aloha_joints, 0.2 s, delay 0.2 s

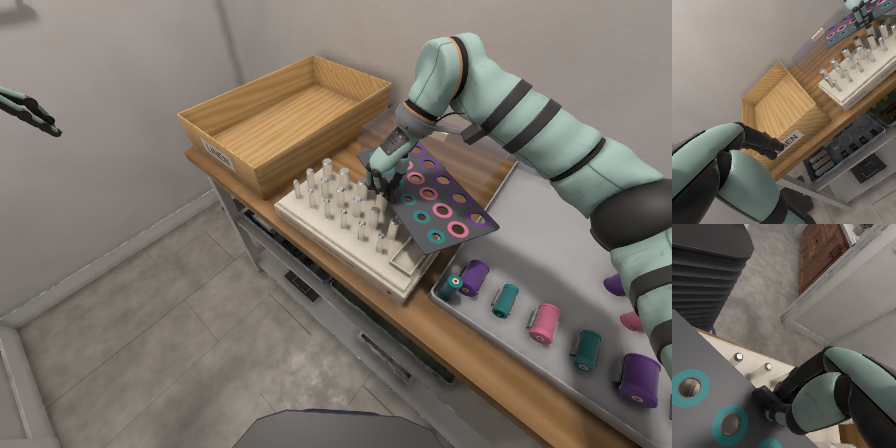R joints 84 40 -48 80 -117 113 88, 532 -69 947, 6 -16 -98, -38 91 -17, 0, tips 13 33 104, 18 45 105, 4 45 105. L joints -23 102 58 99 142 -87 11, 439 432 1094, 0 0 -100, -87 50 0, 81, tips 13 10 103, 18 -89 104, 3 -90 105. Torso joints 181. Base. Head 3 40. Camera 183 6 1291, 61 4 -79, 5 -100 -1
[-0.410, 1.777, 1.005, 1.730, 2.470, -1.527, 0.190, 1.00, 0.013, 0.010, 0.103, 0.018, -0.089, 0.104, 0.003, -0.090, 0.105, 1.472, 0.693, -0.842, 1.401, -2.039, 1.969, 1.529, 0.00, 0.013, 0.033, 0.104, 0.018, 0.045, 0.105, 0.004, 0.045, 0.105, 0.181, 0.000, 0.000, 0.000, 0.051, 0.703]

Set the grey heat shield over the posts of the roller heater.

[-0.410, 1.776, 1.005, 1.731, 2.470, -1.527, 0.191, 1.00, 0.013, 0.010, 0.103, 0.018, -0.089, 0.104, 0.003, -0.090, 0.105, 1.591, 0.523, -0.945, 1.271, -1.993, 2.004, 1.318, 0.00, 0.019, 0.064, 0.087, 0.016, 0.024, 0.094, 0.004, 0.037, 0.100, 0.181, 0.000, 0.000, 0.000, 0.052, 0.703]
